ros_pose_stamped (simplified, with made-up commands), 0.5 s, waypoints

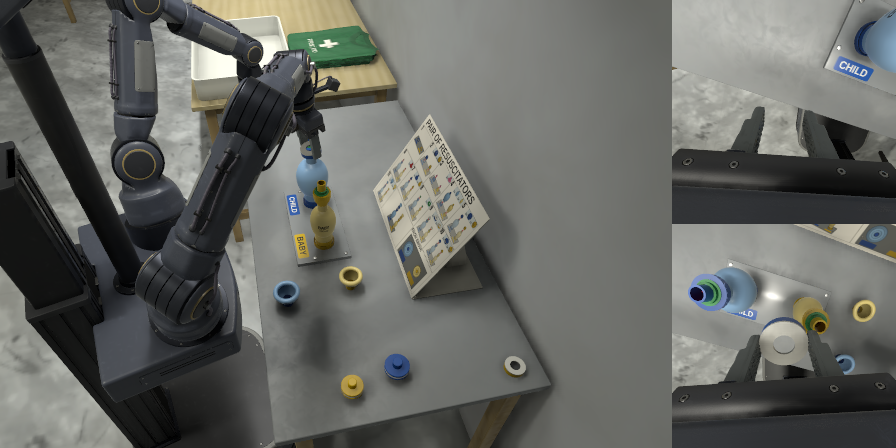R 449 98 1027, 14 1 -99, 13 -99 0, 50. L 402 381 941, 0 0 -100, 0 -100 0, 42. Base. Camera 94 -796 1749, 30 63 -72, 90 -44 -1
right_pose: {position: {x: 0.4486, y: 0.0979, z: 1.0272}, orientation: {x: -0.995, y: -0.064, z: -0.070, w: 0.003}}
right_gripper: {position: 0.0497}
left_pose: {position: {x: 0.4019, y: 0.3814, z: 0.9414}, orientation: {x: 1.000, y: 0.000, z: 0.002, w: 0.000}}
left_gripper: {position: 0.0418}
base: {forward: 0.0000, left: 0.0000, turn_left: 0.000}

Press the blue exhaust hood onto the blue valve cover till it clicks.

right_pose: {position: {x: 0.4876, y: 0.2013, z: 1.0222}, orientation: {x: -0.993, y: -0.083, z: -0.084, w: 0.005}}
right_gripper: {position: 0.0371}
left_pose: {position: {x: 0.4016, y: 0.3808, z: 0.9415}, orientation: {x: 1.000, y: 0.000, z: 0.003, w: 0.000}}
base: {forward: 0.0001, left: 0.0001, turn_left: 0.000}
